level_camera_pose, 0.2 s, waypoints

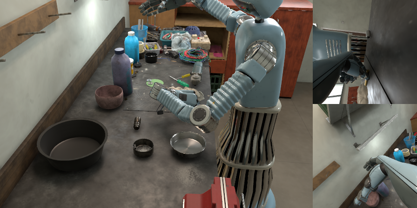R -23 332 1389, -65 34 -68, -65 22 73, 108, tips 16 23 126, 25 155 127, 7 155 127, -11 156 122, -28 156 103. L 190 803 1282, 11 71 70, -99 1 15, 0, tips 17 -79 126, 17 -103 127, 7 -71 81, -9 -62 67, -21 -61 58. Camera 817, 0 52 85, 100 -1 0
R494583597435534432435522573108t500500500i500500500m500500500r500500500l500500500 L547701570511571570401501515000t500500500i500500500m500500500r500500500l500500500

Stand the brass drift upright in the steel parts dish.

L548701566503571570400501504000t500494498i500503500m501502497r500500494l500499494
